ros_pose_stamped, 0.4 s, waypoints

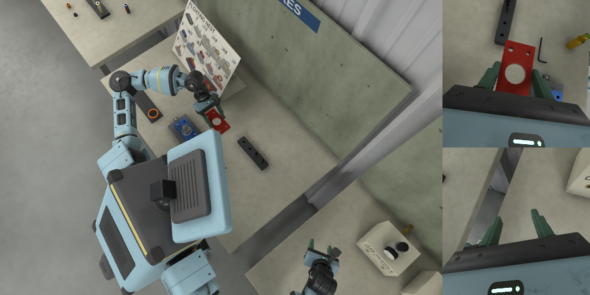R 531 -415 122, 52 39 -76, 59 -81 0, 58. L 477 252 122, 7 -64 -77, -99 -11 0, 61. Base. Camera 210 -311 1390, 16 33 -93, 85 -53 -4
right_pose: {position: {x: 0.5305, y: -0.4148, z: 0.1224}, orientation: {x: -0.892, y: -0.291, z: -0.329, w: 0.110}}
right_gripper: {position: 0.0579}
left_pose: {position: {x: 0.4772, y: 0.2522, z: 0.1223}, orientation: {x: 0.702, y: -0.625, z: 0.255, w: 0.229}}
left_gripper: {position: 0.0613}
base: {forward: 0.0000, left: 0.0000, turn_left: 0.000}

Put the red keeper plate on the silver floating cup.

right_pose: {position: {x: 0.5304, y: -0.4149, z: 0.1225}, orientation: {x: -0.892, y: -0.291, z: -0.328, w: 0.109}}
left_pose: {position: {x: 0.3562, y: 0.3528, z: 0.1297}, orientation: {x: 0.698, y: -0.630, z: 0.252, w: 0.230}}
left_gripper: {position: 0.0522}
base: {forward: -0.0001, left: 0.0002, turn_left: 0.000}
